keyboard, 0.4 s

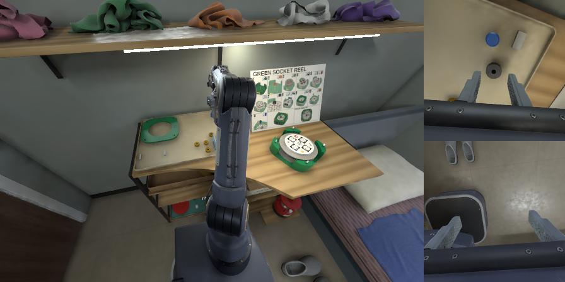R 420 467 -350, 0 100 0, 20 0 -98, 110. L 35 477 641, 0 100 0, 90 0 45, 43. Base. Head 78 47. Camera 1309, 0 73 68, 100 0 0

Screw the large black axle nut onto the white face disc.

L> a1 f28
